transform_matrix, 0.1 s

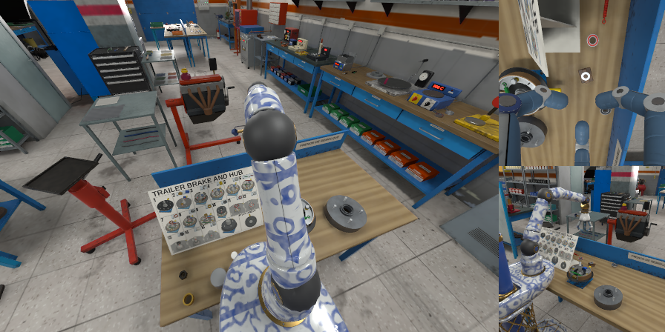R 548 -76 1132, -1 0 -100, 87 -49 -1, 37, tips 0 -26 132, 23 13 133, -22 14 132. Base. Head -18 46. Camera 17 126 1615, 66 -21 -72, -31 -95 0
matrix: 0.493 0.870 -0.005 0.548 0.870 -0.493 0.004 -0.076 0.001 -0.007 -1.000 1.132; gripper: 0.037; thumb: 0.000 -0.026 0.132; index: 0.023 0.013 0.133; middle: -0.022 0.014 0.132
base: 0.000 0.000 0.000
head: -0.313 0.799

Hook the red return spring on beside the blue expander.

matrix: 0.570 0.822 -0.001 0.569 0.822 -0.570 0.003 -0.040 0.002 -0.003 -1.000 1.101; gripper: 0.036; thumb: 0.000 -0.027 0.132; middle: -0.022 0.013 0.132
